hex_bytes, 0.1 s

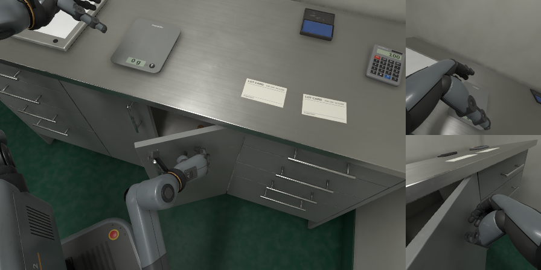R -25 747 348, -13 71 70, 98 0 19, 21, tips 17 28 124, 25 65 125, 6 65 124, -14 66 121. L -242 409 563, 79 57 24, 28 2 -96, 96, tips 17 13 122, 29 -106 124, 6 -107 125, -18 -107 121. Camera 1546, 1 87 48, 100 -2 0

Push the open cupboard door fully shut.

8837F087C78E82F876C7A800800800800800800800800800800800800800800800800800800000800800800800800800800800800800800800
